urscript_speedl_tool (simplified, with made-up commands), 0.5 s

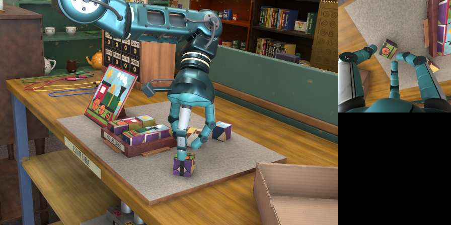R 55 335 781, -1 100 0, 27 0 96, 38, tips 0 -54 153, 12 7 152, -13 7 152. Base. Camera 406, 1 33 95, 100 -4 0

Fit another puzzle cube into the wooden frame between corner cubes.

speedl(in_tool([0.002, 0.001, 0.043, 0.00, -0.02, 0.02]), a=5)
rq_move(189)
set_thumb([0.000, 0.000, 0.000])
set_index([0.000, 0.000, 0.000])
set_middle([0.000, 0.000, 0.000])
set_base([0.000, 0.000, 0.000])
